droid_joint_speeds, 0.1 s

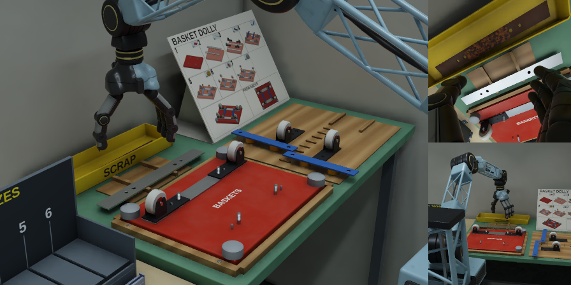R joints -15 55 -25 63 21 66 105, 913 43 109, -1 -2 -100, -40 -92 2, 130, tips 0 -79 176, 30 75 178, 0 74 178, -30 75 178. Torso joints 468. Base. Camera -117 961 695, 60 -69 -40, -76 -66 1

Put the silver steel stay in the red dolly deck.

[0.11, -0.19, 0.32, 0.30, -0.34, -0.27, -1.52, 0.25, 0.000, 0.021, 0.002, 0.000, -0.034, 0.002, 0.000, -0.033, 0.002, 0.000, -0.033, 0.001, 0.000, 0.000, 0.000, 0.00]
